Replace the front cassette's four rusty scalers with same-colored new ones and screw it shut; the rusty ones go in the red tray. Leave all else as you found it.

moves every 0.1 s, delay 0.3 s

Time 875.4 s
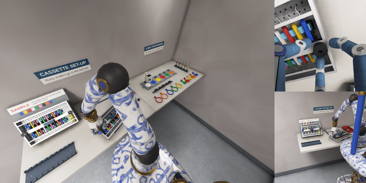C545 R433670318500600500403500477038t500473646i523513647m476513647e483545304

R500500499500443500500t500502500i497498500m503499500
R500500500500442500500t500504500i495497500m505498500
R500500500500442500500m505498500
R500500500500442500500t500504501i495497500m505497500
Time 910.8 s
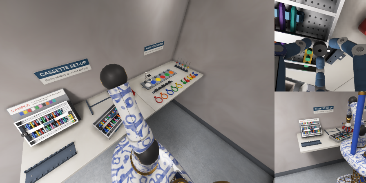C545 R470670374500600500569500572038t500473646i523513647m477513646e481552315

R500500500500442499500
R500500499500442499500
R500500500499442500500
R500500500499442500500
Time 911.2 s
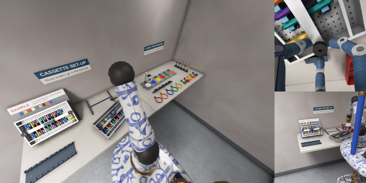C545 R470670374500600500492500600038t500473646i523513647m477513646e488551318

R500500500500443500500
R500499499500443500500
R500499500500442500500
R500500500500442499500
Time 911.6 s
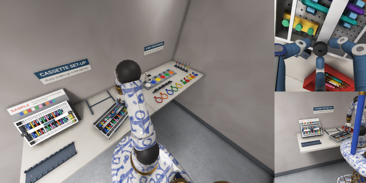C545 R470670374500600500420500560038t500473646i523513647m477513646e494551321

R500500500500442500500
R500500500500442500500t500502500i498499500m502499500
R501500500500442500500t500504500i496498500m504498500
R500501499500442500500t500504500i496498500
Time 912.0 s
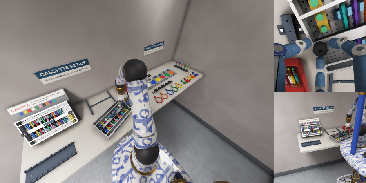C545 R470670374500600500402500480038t500473646i523513647m477513646e500551323

R500500499500442500500t500504500i496497500m504498500
R500500500500446500500t500504500i496497500m504498500
R500500500500466500500t500504500i496497500m504498500
R500500500500487500500t500502500i495498500m504498500
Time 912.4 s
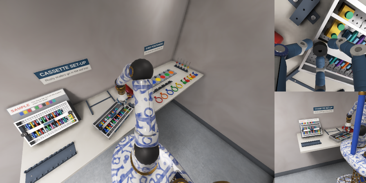C545 R470670374500600500450500414031t500476646i520512647m480512646e506552326

Rt500502499i496498498m504498498
Rt500509496i489493494m512493494
R500500500500504500500t500516492i481488488m519489488
R500500500500524500500t500517492i479487487m522488487
